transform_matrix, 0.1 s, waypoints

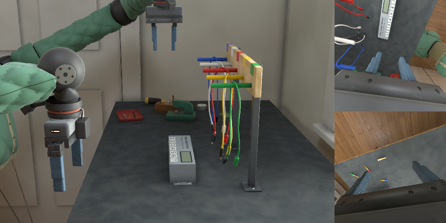R 592 -583 173, 0 0 -100, 0 100 0, 110. L 741 -44 358, 0 0 -100, -100 -9 0, 45. Camera 856 -1351 528, -8 96 -28, 100 8 -1
right matrix: -1.000 0.000 -0.002 0.592 0.000 1.000 0.001 -0.583 0.002 0.001 -1.000 0.173; gripper: 0.110
left matrix: 0.091 -0.996 -0.001 0.741 -0.996 -0.091 0.001 -0.044 -0.001 0.001 -1.000 0.358; gripper: 0.045

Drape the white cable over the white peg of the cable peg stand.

done
